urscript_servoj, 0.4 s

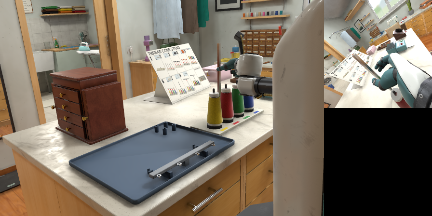R joints 7 68 67 -6 -33 158, 488 -789 219, 92 -27 -29, -27 -96 3, 28, tips 15 25 124, 23 68 125, 6 68 125, -10 40 60, -22 41 54. Torso joints 339. Base. Camera 36 280 416, 56 -78 -29, -82 -56 -7
servoj([0.1143, 1.1934, 1.1609, -0.0962, -0.5713, 2.7522])
rq_move(180)
set_thumb([0.015, 0.025, 0.124])
set_index([0.023, 0.068, 0.125])
set_middle([0.006, 0.068, 0.125])
set_ring([-0.010, 0.040, 0.060])
set_little([-0.022, 0.041, 0.054])
set_torso([0.339])
set_base([0.000, 0.000, 0.0000])

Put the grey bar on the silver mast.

servoj([0.3361, 1.1226, 1.4726, 0.0862, -1.1288, 2.2051])
rq_move(183)
set_ring([-0.010, 0.040, 0.064])
set_little([-0.021, 0.039, 0.059])
set_base([0.000, 0.000, 0.0001])
